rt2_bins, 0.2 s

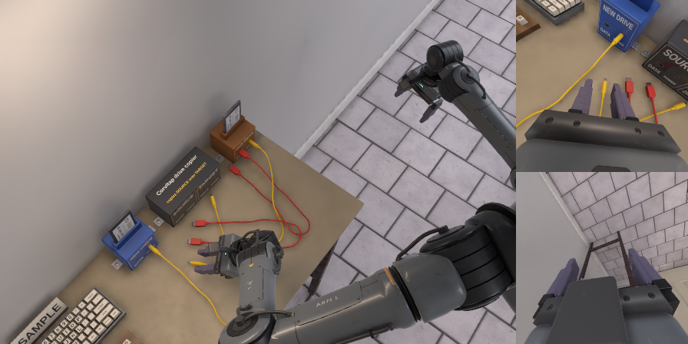R 536 -163 963, 6 9 -99, -98 -18 -7, 94. L 394 552 901, 40 62 -68, 84 -54 0, 35. Base. Camera -33 632 2144, 42 -23 -88, -45 -89 2

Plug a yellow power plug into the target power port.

0 128 128 128 128 128 128 0 136 131 114 128 128 128 159 128 128 128
